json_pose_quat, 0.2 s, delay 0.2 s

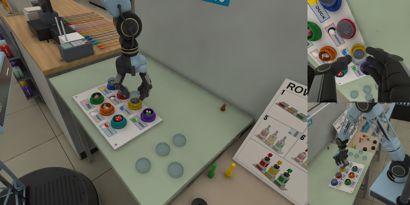R 585 8 82, 3 -1 -100, 97 -25 3, 41, tips 0 -32 176, 30 28 178, 0 32 178, -30 27 178. Base. Camera 381 -567 548, 35 67 -65, 90 -44 2
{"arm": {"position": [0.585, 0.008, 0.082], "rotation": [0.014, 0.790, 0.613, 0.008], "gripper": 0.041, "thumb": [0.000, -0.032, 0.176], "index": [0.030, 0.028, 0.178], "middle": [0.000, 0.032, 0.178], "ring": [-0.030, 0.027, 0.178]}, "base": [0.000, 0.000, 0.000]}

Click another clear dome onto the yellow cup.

{"arm": {"position": [0.585, 0.008, 0.068], "gripper": 0.026, "thumb": [0.000, -0.028, 0.175], "middle": [0.000, 0.026, 0.177]}}
